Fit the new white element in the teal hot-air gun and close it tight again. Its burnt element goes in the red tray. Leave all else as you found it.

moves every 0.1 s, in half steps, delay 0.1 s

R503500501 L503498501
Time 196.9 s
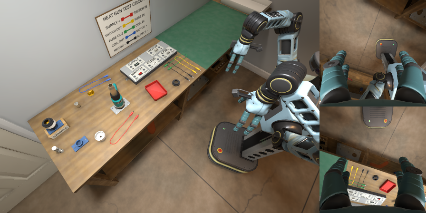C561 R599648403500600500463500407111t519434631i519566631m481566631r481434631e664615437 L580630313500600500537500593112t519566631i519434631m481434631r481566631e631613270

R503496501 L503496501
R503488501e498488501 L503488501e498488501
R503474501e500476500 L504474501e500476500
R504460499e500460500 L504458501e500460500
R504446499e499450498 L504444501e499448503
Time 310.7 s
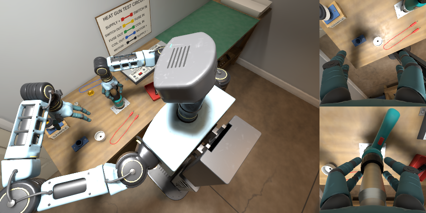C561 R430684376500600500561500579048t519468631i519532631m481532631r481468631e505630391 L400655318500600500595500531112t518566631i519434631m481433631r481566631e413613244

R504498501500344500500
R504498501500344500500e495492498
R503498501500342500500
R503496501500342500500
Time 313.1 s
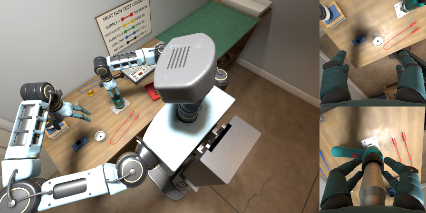C561 R430684376500600500548500412043t519471631i519531631m481530631r481470632e505628391 L400655318500600500595500531112t518566631i519434631m481433631r481566631e413613244

Rt500501500i500499500m500500499r500501500
Rt500512497i500484496m500482495r500519495
Rt500523491i500466486m500465485r500535484
Rt500530485i500457475m500455474r500545473
R504498501500502500500t499528486m500456475r500543474
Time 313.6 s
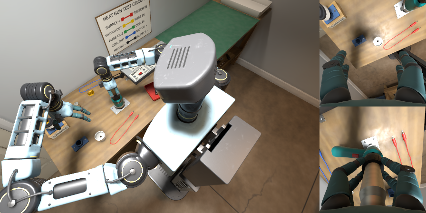C561 R430684376500600500548500412030t519477631i519524631m481526631r481476631e505627391 L400655318500600500595500531112t518566631i519434631m481433631r481566631e413613244

R504498501501532502500t499526488i500459476m500458476r500542475
R504498501501576502500
R504498501502616499500
R504498501502640499500e494500494
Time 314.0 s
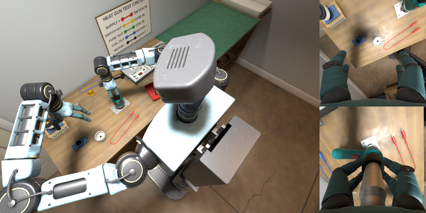C561 R430684376500600500536500407028t519479630i519523631m481525631r481477631e505628391 L400655318500600500595500531112t518566631i519434631m481433631r481566631e413613244

R504498501502650499500
R503498501500652500500
R503498501500654500500
R503498501500654500500e496498495
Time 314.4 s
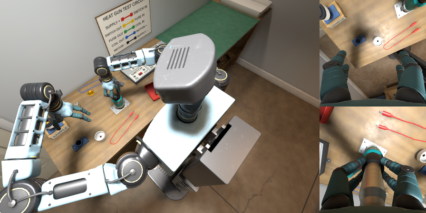C561 R430684376500600500462500407028t519479630i519523631m481525631r481477631e505628391 L400655318500600500595500531112t518566631i519434631m481433631r481566631e413614244

R503498501502654499500
R503498501502652499500
R503498501500652500500
R503498503500654500500e497500497
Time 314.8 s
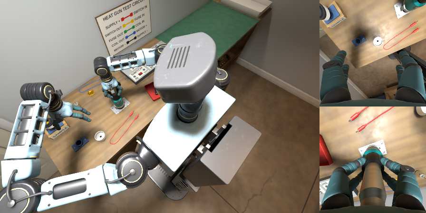C561 R430684376500600500407500464028t519479630i519523631m481524631r481477631e505628391 L400655318500600500595500531112t518566631i519434631m481433631r481566631e413613244

R503498503500654500500
R503498503500654500500
R503498503500654500500
R505498502500654500500e497500497
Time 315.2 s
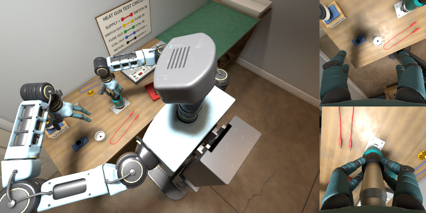C561 R430684376500600500410500543028t520479630i519523631m481524630r481477631e505629391 L400655318500600500595500531112t518566631i519434631m481433631r481566631e413613244

R505498502500654500500
R505498502500652500500
R505498502500652500500
R505498502500652500500e496502495
